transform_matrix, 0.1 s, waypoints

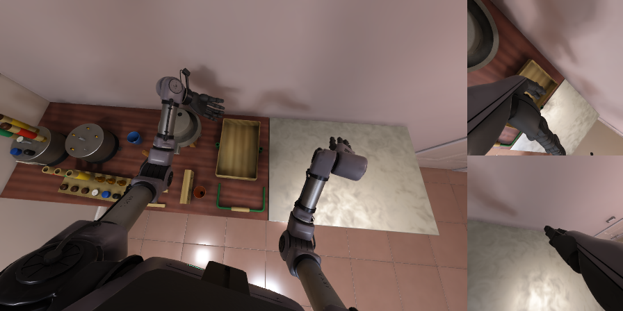R 504 -319 1088, 0 0 -100, 87 -49 0, 29, tips 55 104 74, 30 143 97, 5 154 102, -20 143 101, -44 120 89. L 604 173 1139, 8 -99 -11, -26 -12 96, 96, tips 15 12 123, 26 -105 124, 5 -107 125, -16 -107 122, -40 -102 103. Base. Camera 210 13 1722, 30 8 -95, 26 -97 0
right matrix: 0.493 0.870 0.003 0.504 0.870 -0.493 0.002 -0.319 0.003 0.002 -1.000 1.088; gripper: 0.029; thumb: 0.055 0.104 0.074; index: 0.030 0.143 0.097; middle: 0.005 0.154 0.102; ring: -0.020 0.143 0.101; little: -0.044 0.120 0.089
left matrix: 0.961 -0.263 0.082 0.604 0.051 -0.124 -0.991 0.173 0.271 0.957 -0.106 1.139; gripper: 0.096; thumb: 0.015 0.012 0.123; index: 0.026 -0.105 0.124; middle: 0.005 -0.107 0.125; ring: -0.016 -0.107 0.122; little: -0.040 -0.102 0.103
base: 0.000 0.000 0.000

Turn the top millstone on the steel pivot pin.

right matrix: 0.501 0.866 -0.006 0.504 0.866 -0.501 0.009 -0.319 0.005 -0.009 -1.000 1.088; middle: 0.005 0.153 0.103; ring: -0.020 0.145 0.097; little: -0.044 0.122 0.085
left matrix: 0.964 -0.253 0.085 0.592 -0.007 -0.342 -0.940 0.219 0.267 0.905 -0.331 1.131; middle: 0.005 -0.106 0.126
